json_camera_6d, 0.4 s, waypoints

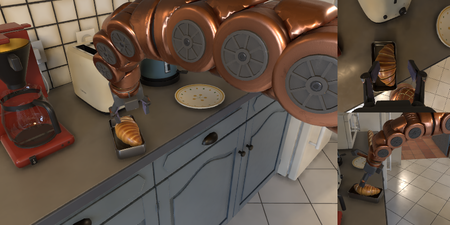R -103 3 714, 0 51 86, 93 -31 19, 70. Camera 457, -4 -85 -53
{"arm": {"position": [-0.103, 0.003, 0.714], "rotation": [-0.367, -0.799, 0.477, 0.930, -0.313, 0.191], "gripper": 0.070}}

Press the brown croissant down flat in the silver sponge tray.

{"arm": {"position": [-0.110, 0.013, 0.718], "rotation": [-0.368, -0.802, 0.470, 0.930, -0.313, 0.194], "gripper": 0.070}}
